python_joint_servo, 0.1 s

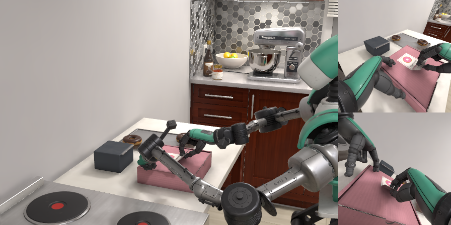R joints 70 28 -78 118 -4 -92 83, 539 -4 89, 56 0 -83, 83 -8 56, 0, tips 15 38 124, 23 52 125, 6 54 124, -10 43 56, -22 42 51. L joints 63 41 -45 82 97 -65 7, 578 101 80, -30 -56 -77, -87 49 -2, 91, tips 15 6 125, 24 -100 126, 7 -100 125, -10 -40 66, -22 -39 59. Torso joints 233. Base. Camera 103 1293 681, 34 -89 -30, -93 -36 0
right.servo_j([1.215, 0.485, -1.358, 2.062, -0.069, -1.604, 1.441])
right.gripper.move(0.000)
right.move_thumb(0.015, 0.038, 0.124)
right.move_index(0.023, 0.052, 0.125)
right.move_middle(0.006, 0.054, 0.124)
right.move_ring(-0.010, 0.043, 0.056)
right.move_little(-0.022, 0.042, 0.051)
left.servo_j([1.099, 0.709, -0.792, 1.431, 1.687, -1.130, 0.127])
left.gripper.move(0.091)
left.move_thumb(0.015, 0.006, 0.125)
left.move_index(0.024, -0.100, 0.126)
left.move_middle(0.007, -0.100, 0.125)
left.move_ring(-0.010, -0.040, 0.066)
left.move_little(-0.022, -0.039, 0.059)
torso.move(0.233)
base.move(0.000, 0.000, 0.000)

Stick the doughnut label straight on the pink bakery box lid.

right.servo_j([1.241, 0.472, -1.271, 2.019, 0.144, -1.598, 1.340])
right.gripper.move(0.007)
right.move_thumb(0.015, 0.032, 0.124)
right.move_index(0.024, 0.059, 0.125)
right.move_middle(0.006, 0.060, 0.124)
right.move_ring(-0.010, 0.042, 0.058)
right.move_little(-0.021, 0.041, 0.052)
left.servo_j([1.103, 0.703, -0.800, 1.420, 1.684, -1.140, 0.130])
left.gripper.move(0.090)
left.move_index(0.024, -0.099, 0.126)
left.move_middle(0.004, -0.099, 0.126)
left.move_little(-0.021, -0.039, 0.059)
